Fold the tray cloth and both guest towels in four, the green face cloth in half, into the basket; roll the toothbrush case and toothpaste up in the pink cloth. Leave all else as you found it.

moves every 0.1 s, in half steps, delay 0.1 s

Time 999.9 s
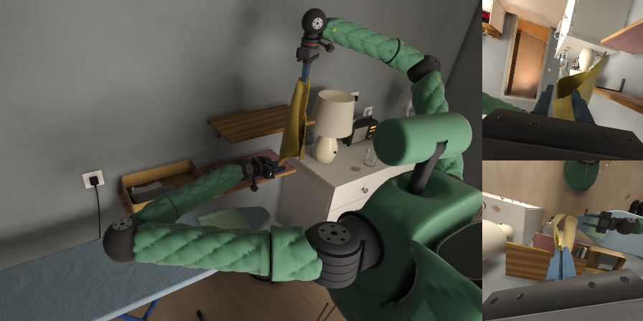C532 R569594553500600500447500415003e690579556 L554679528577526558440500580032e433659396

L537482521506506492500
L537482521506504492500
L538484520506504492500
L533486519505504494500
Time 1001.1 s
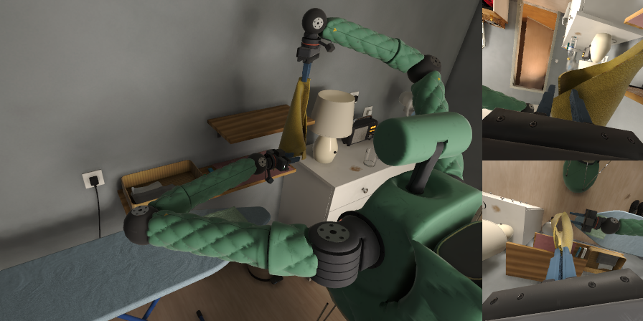C532 R570594553499600500447500415003e690579556 L571674540583515554445500584029e438666419

L523498510
L521498509
L521500509
L519500508
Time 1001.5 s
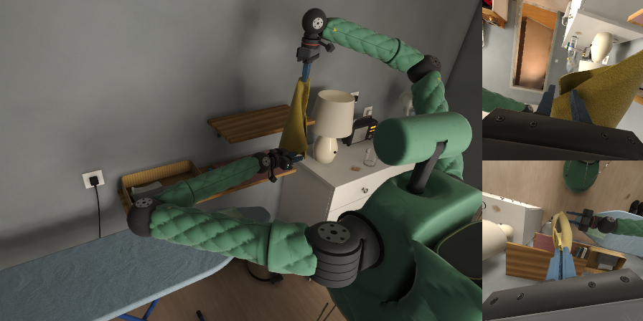C532 R570594553499600500447500415003e690579556 L574675543583515554445500584029e439664424

L515498507
L512498504
L509498502
L506496499
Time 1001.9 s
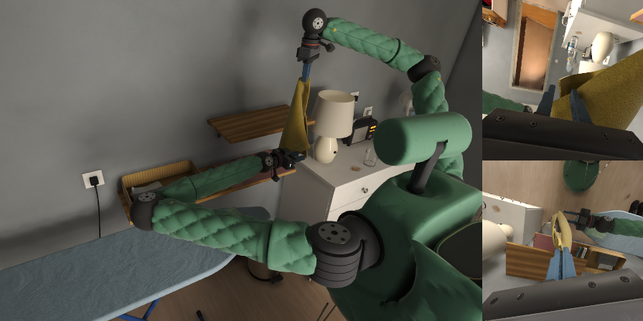C532 R570594553499600500447500415003e690579556 L577675544583515554445500584029e440661428

L504496498
hold
hold
hold
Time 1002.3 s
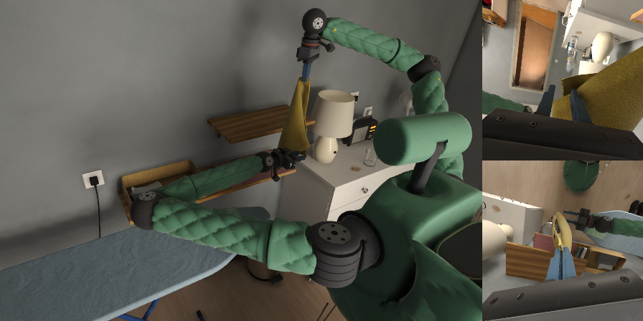C532 R570594553499600500447500415003e690579556 L577675544583515554445500583029e441661428

hold
hold
hold
hold
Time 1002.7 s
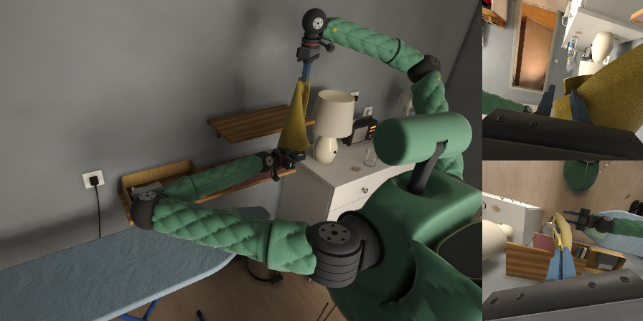C532 R570594553499600500447500415003e690579556 L577675545583515554445500583029e441661428

hold
hold
hold
hold
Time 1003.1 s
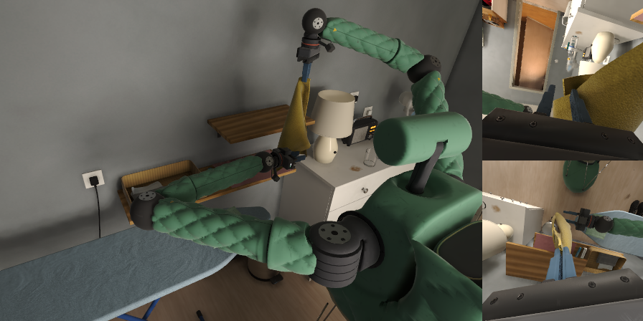C532 R570594553499600500447500415003e690579556 L577675544583515554445500583029e441661428

L502498497
L501498496501498498500
L499498494502498497500
L501500493504498495500
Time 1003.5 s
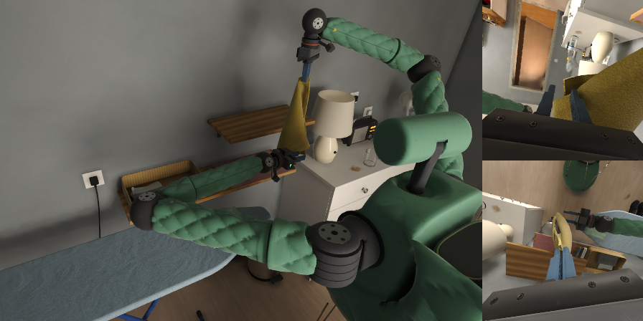C532 R570594553499600500447500415003e690579556 L577675544582514555444500583029e440661428

L499502492504498495500
L496502492504496495500
L496500492505496494500
L497502490505498494497
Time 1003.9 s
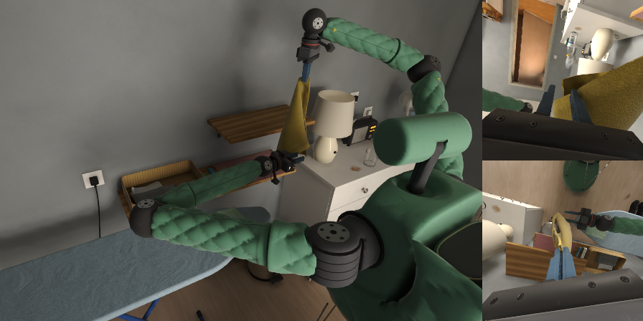C532 R570594553499600500447500415003e690579556 L576676543582509557443500582029e440666425

L497502490505498494500
L498500493505498494500
L498500493505498494500
L499502492505498494500
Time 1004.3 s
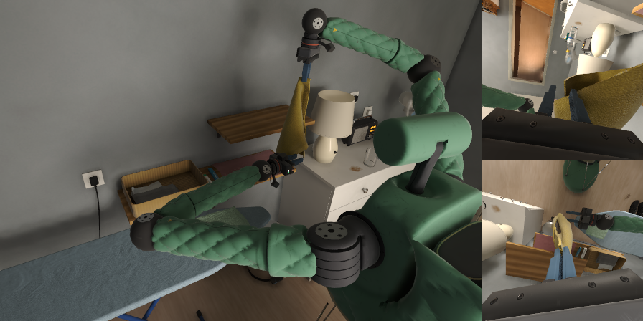C532 R570594553499600500447500415003e690579556 L574677542581503559441500581026e441679421

L499502492505496494500
L499502492505496494500
L499500494504498495500
L501500496502498494500
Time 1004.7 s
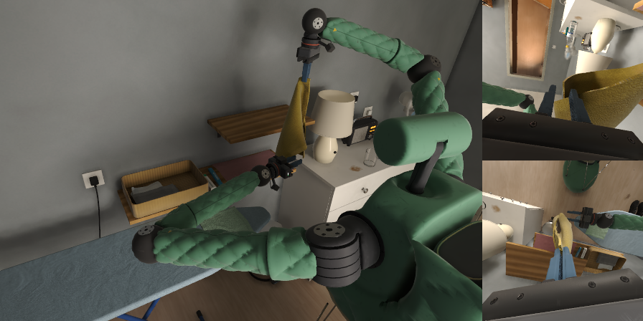C532 R570594553499600500447500415003e690579556 L573678540580497560440500580026e442688417

L506498499
L509498502501500498500
L512496504
L513498506
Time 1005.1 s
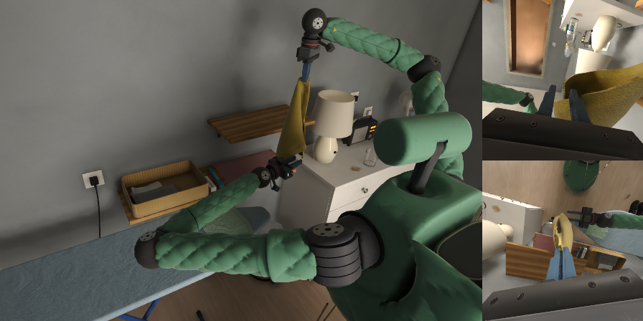C532 R570594553499600500447500415003e690579556 L574679541579495561439500580026e443691418

L513496506
L513498503
L512496504
L512496504
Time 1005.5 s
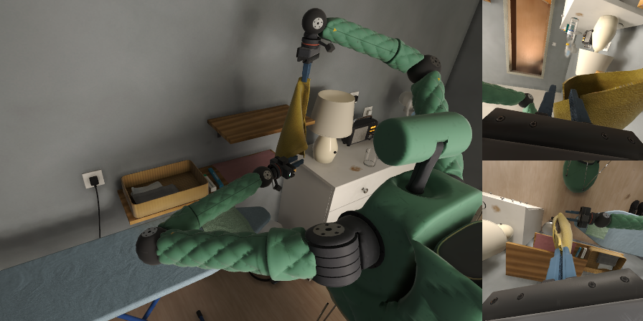C532 R570594553499600500447500415003e690579556 L576679542579495561439500580026e443690420

L510496503
L512496502
L510496500
L507496501
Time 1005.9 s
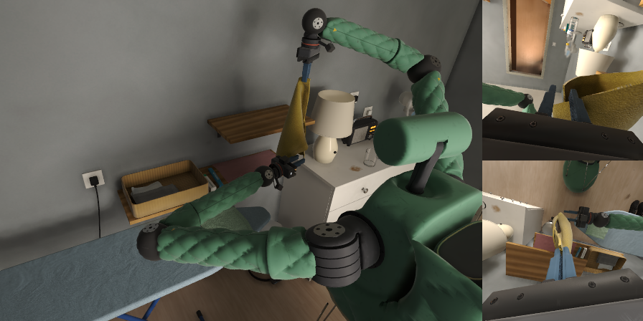C532 R570594553499600500447500415003e690579556 L577679544579495561439500580026e444688422

hold
hold
hold
hold
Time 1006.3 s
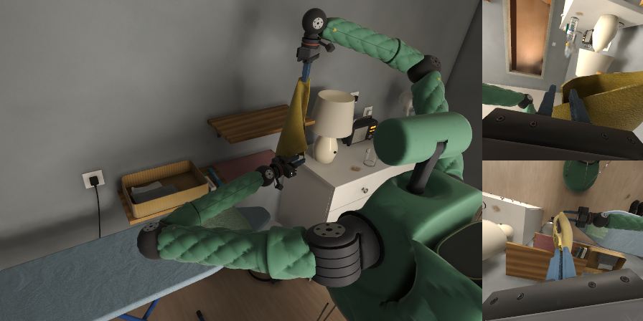C532 R570594553499600500447500415003e690579556 L577679544579495561439500580026e444687423

hold
hold
hold
hold
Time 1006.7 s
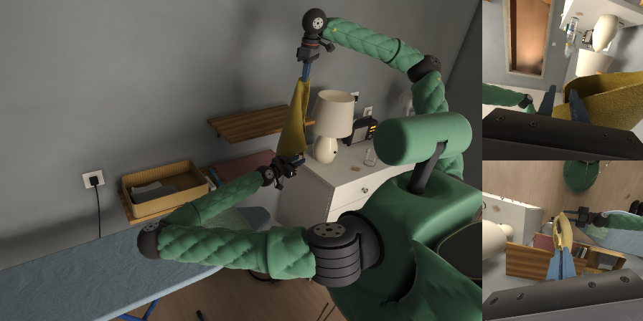C532 R570594553499600500447500415003e690579556 L577679544579495561439500580026e444687423

hold
hold
hold
hold
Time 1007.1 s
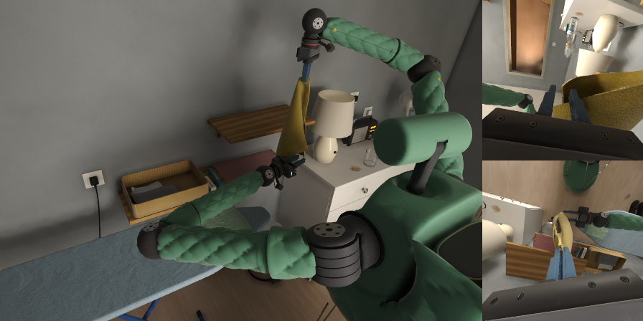C532 R570594553499600500447500415003e690579556 L577679544579495561439500580026e444687423

hold
hold
hold
hold
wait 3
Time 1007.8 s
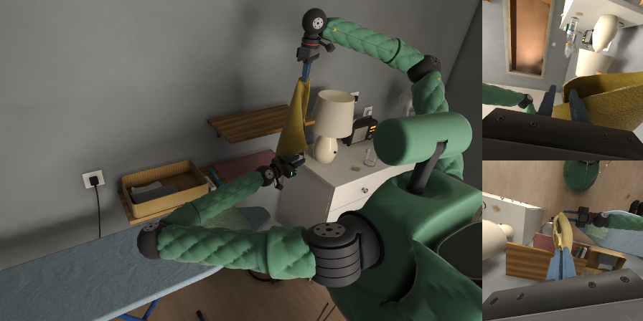C532 R570594553499600500447500415003e690579556 L577679544579495561439500580026e444687423

hold
hold
hold
hold
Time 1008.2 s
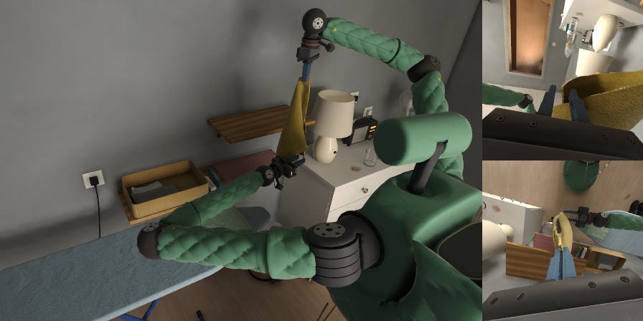C532 R570594553499600500447500415003e690579556 L577679544579495561439500580026e444687423

hold
hold
L505496497500498500500
L505496497500496500500
L506496499500496500500
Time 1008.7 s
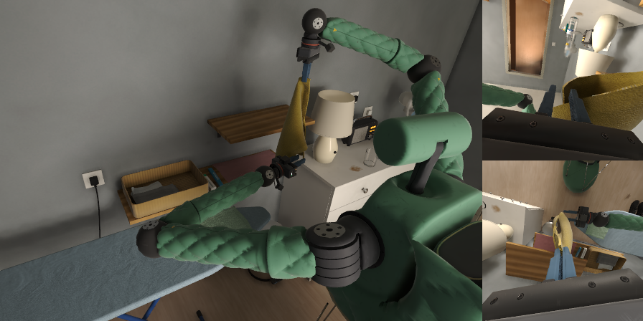C532 R570594553499600500447500415003e690579556 L578679544579495561439500579026e443686423

L507496501500494500500
L509496502502492501500
L507494501502490501500
L507496501500490500500
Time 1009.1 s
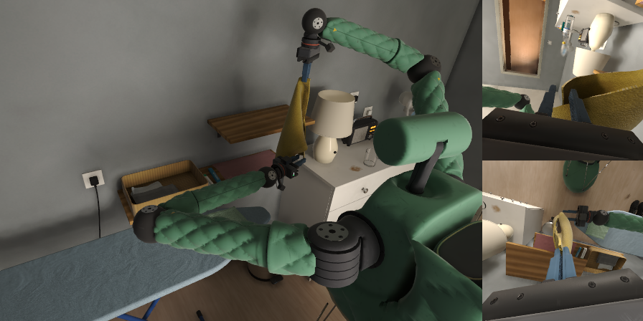C532 R570594553499600500447500415003e690579556 L578679544576495565435500576026e441673426

L506496499500490500500
L506498499500490500500
L504498501499488502500
L504498501499488502500
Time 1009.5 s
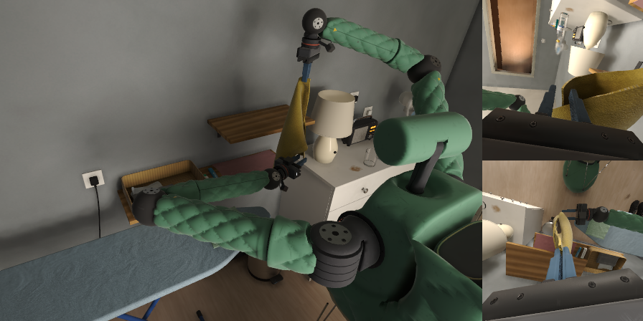C532 R570594553499600500447500415003e690579556 L579679545570495571429500570026e441659431

L504496501500490500500
L503498500500490500500
L503498500500490500500
L504496501500490500500
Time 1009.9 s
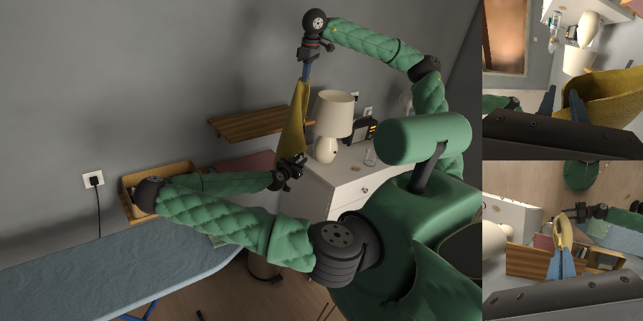C532 R570594553499600500447500415003e690579556 L579679546564495577423500564026e443650436

L504496501500490500500
L503498500502490501500
L503498500502492501500
L504498498500494500500
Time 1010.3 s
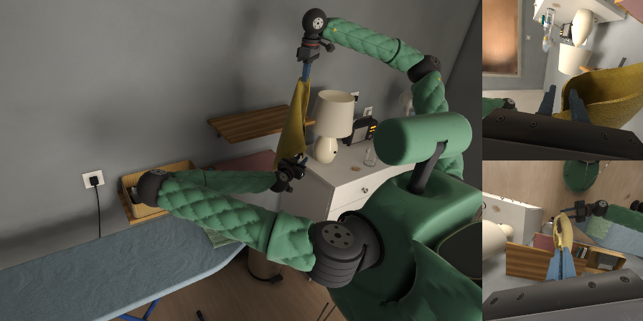C532 R570594553499600500447500415003e690579556 L580679546558495581419500559026e444647438

hold
L502496497500498500500
hold
hold
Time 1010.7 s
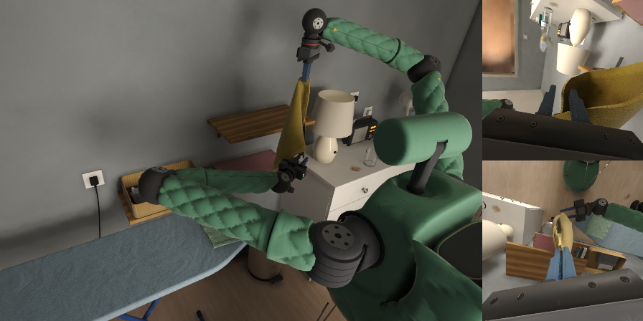C532 R570594553499600500447500415003e690579556 L580679546557495582418500557026e445645440

hold
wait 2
L497496498
hold
hold
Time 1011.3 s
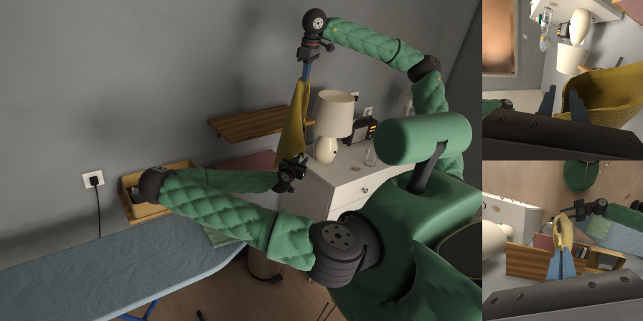C532 R570594553499600500447500415003e690579556 L580679546556495582418500557026e445645440

hold
hold
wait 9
L506494502
L509492507
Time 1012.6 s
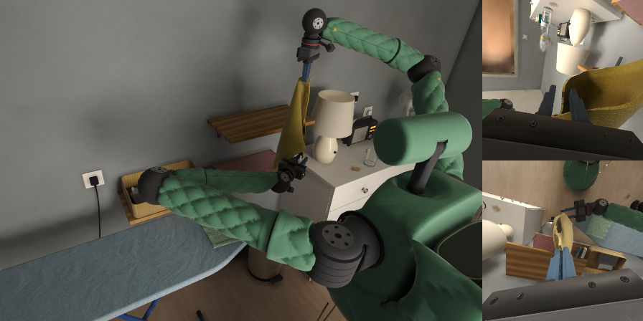C532 R570594553499600500447500415003e690579556 L580679546556495582418500557026e445645439

L510490510
L508490509
L505494504
L503496500
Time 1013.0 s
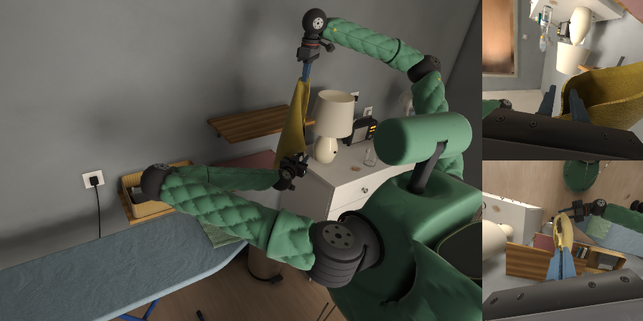C532 R570594553499600500447500415003e690579556 L581677549557495582418500557026e446644442

L501496498500500500493
hold
hold
L501498496
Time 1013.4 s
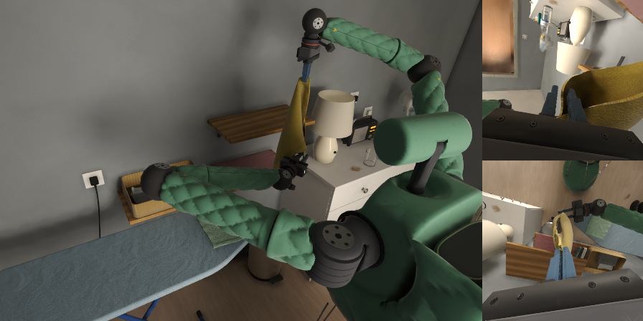C532 R570594553499600500447500415003e690579556 L581677549557495582418500557019e447644443

L501498496500500500480
hold
hold
hold
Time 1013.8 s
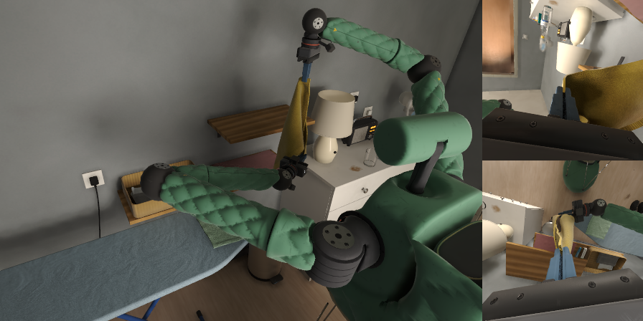C532 R570594553499600500447500415003e690579556 L581677549557495582418500557003e447644442

hold
hold
hold
hold
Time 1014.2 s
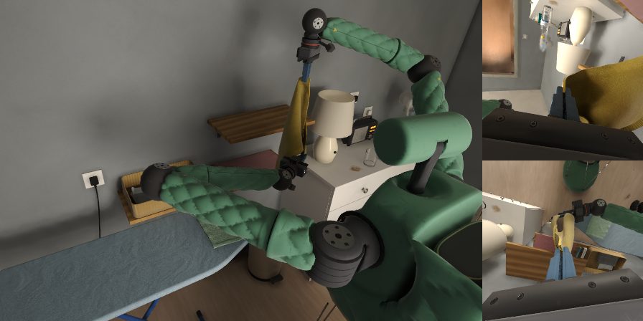C532 R570594553499600500447500415003e690579556 L581677549557495582418500557003e447644442

hold
hold
hold
hold
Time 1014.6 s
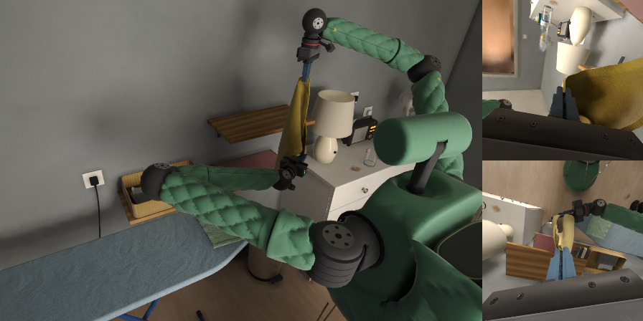C532 R570594553499600500447500415003e690579556 L581677549557495582418500557003e447644442

hold
hold
hold
hold
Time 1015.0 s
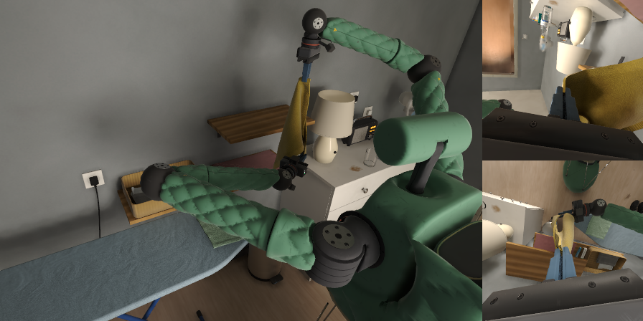C532 R570594553499600500447500415003e690579556 L581677549557495582418500557003e447644442

hold
hold
hold
hold
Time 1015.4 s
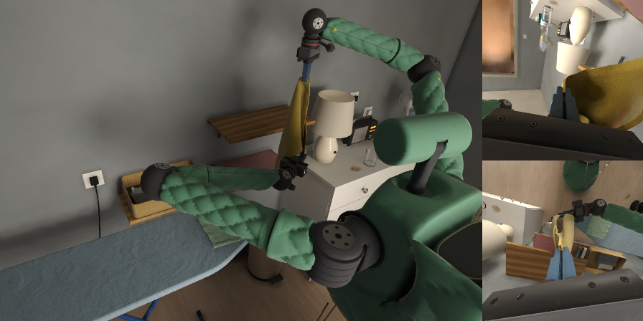C532 R570594553499600500447500415003e690579556 L581677549557495582418500557003e447644442

hold
hold
hold
hold
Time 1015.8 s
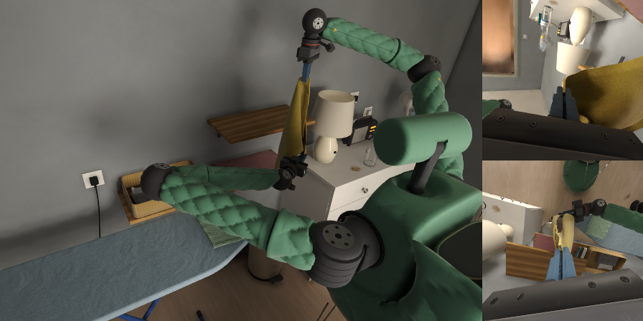C532 R570594553499600500447500415003e690579556 L581677549557495582418500557003e447644442

hold
hold
hold
hold
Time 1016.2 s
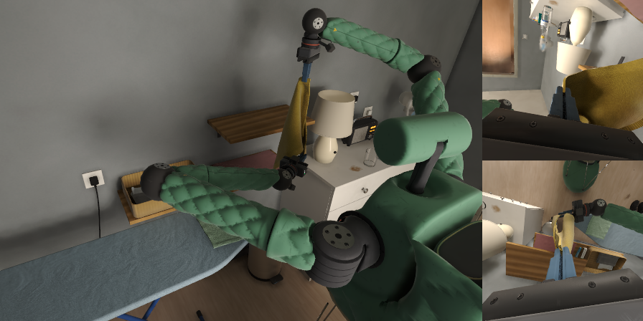C532 R570594553499600500447500415003e690579556 L581677549557495582418500557003e447644442

hold
hold
hold
hold
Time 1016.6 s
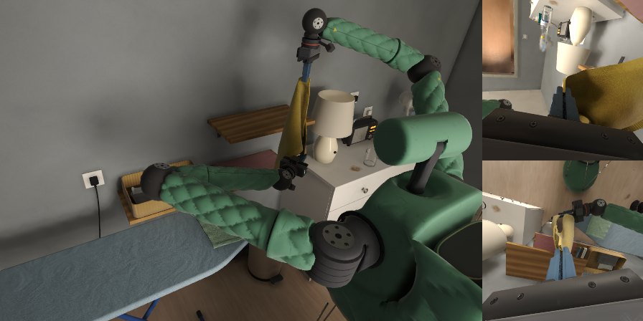C532 R570594553499600500447500415003e690579556 L581677549557495582418500557003e447644442

hold
hold
hold
hold
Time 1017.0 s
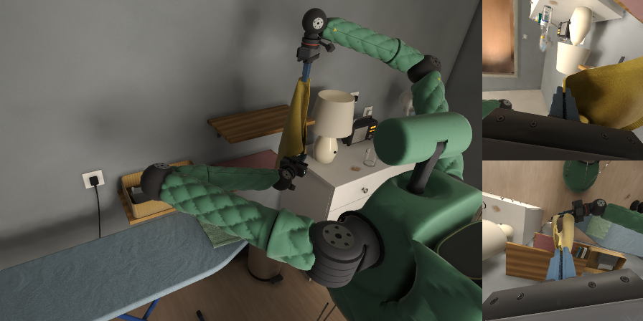C532 R570594553499600500447500415003e690579556 L581677549557495582418500557003e447644442

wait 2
R501498496500502500500 L500496497500502500500
R501498496500508500500 L498494496499504502500
R501498498500518500500 L494494495498506503500
R502500497500524500500 L491492493498506503500
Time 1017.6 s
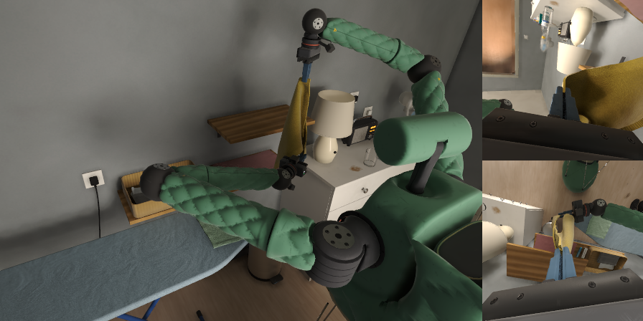C532 R570594553500600500443500418003e690578556 L581677548558496581419500558003e446643441

R502502497500530500500e495494496 L488492493498508503500
R504502498500534500500 L488490493498512503500
R504502498500538500500 L486488492495512503500
R501504498500538500500 L485490490495512503500
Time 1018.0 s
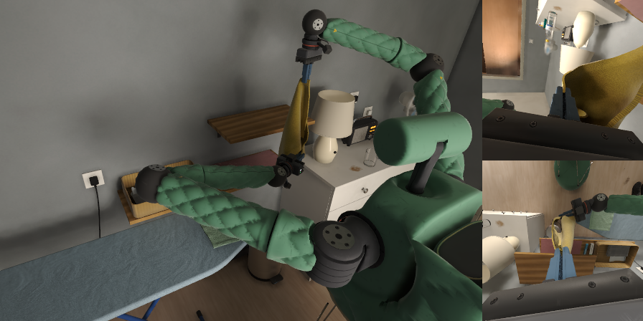C532 R570595553500600500426499433003e692576554 L578676547564499577423499564003e443642435

R503504500500538500500e495492496 L487490490496512505500
R504502498500538500500 L487490490496512505500
R504502498500538500500 L487488490496512505500
R504502498503536500500 L486490492496512505500
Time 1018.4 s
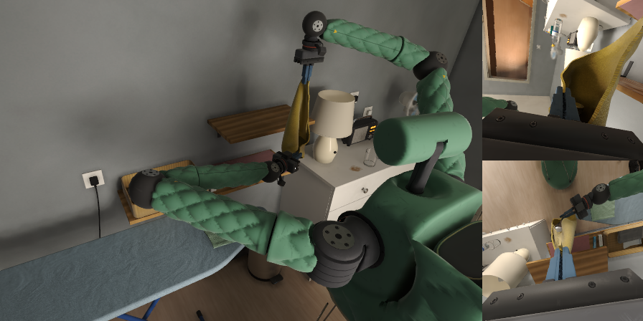C532 R571597553500600500410500457003e693574552 L575674546570504571429499570003e441643429

R504504498501538498500e494492495 L486490492496512505500
R504504498500538500500 L489488491495512503500
R504502498500538500500 L487490490495512503500
R504504498500536500500e495492496 L487490490496510505500
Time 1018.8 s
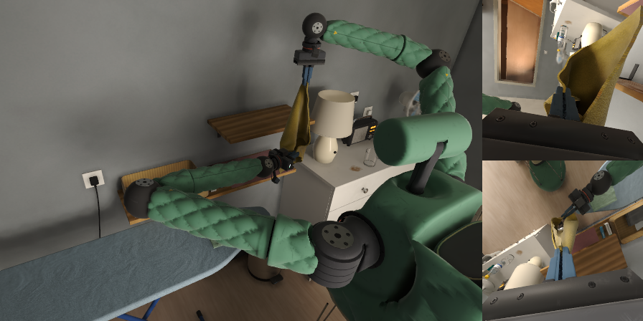C532 R571598553500600500402500480003e694572551 L572673545575508566434500575003e439647425

R504506498500538500500 L483488489495510506500
R507506498500536500500 L483486486494508508500
R507508498502536501500 L481490485493506509500
R507512498502538501500e495496496 L480488484494506511500
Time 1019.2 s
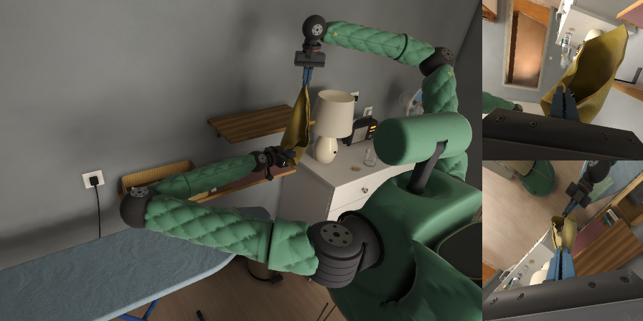C532 R572600553501600500400501508003e696570549 L567671543579514560440500580003e437651419

R508512496500538500500e495494496 L478488483493506512500
R507512495500536500500e494494498 L478488483493506512500
R505512497500538500500e494494498 L478488483493504512500
R507512498500538500500e494496498 L477488484492504514500
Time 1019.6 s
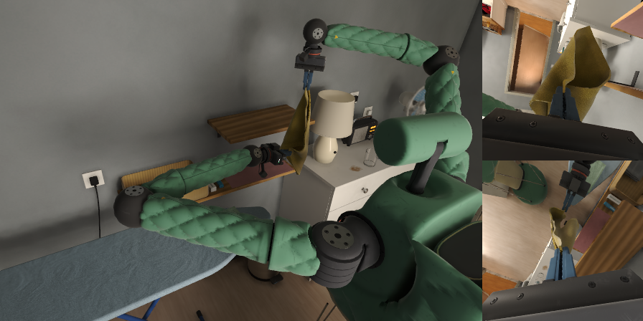C532 R573603553500600500406500535003e698567547 L562669539580524556443499582003e436645414

R507512498500536500500e494498498 L477488484492504514500
R507512498502538501500e494496498 L478488483490506513500
R508512496502538501500e494496498 L477488481491506511500
R507512495500536500500e494494498 L475486483493504512500
